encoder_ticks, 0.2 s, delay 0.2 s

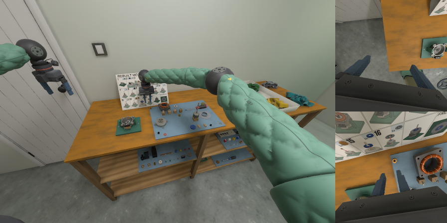R joints 94 -3 -106 58 -78 78 -139, 899 229 953, 0 0 -100, 32 -95 0, 30. L joints 130 82 -121 102 97 -97 19, 656 651 1149, 0 0 -100, 0 -100 0, 110. Torso joints 691. Camera 149 15 1461, 78 5 -63, 7 -100 1
3115,2017,841,2713,1158,2934,465,30,3528,2978,673,3211,3148,941,2268,110,691

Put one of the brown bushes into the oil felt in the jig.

3094,2011,836,2672,1149,2924,434,30,3529,2979,674,3211,3148,941,2268,110,691
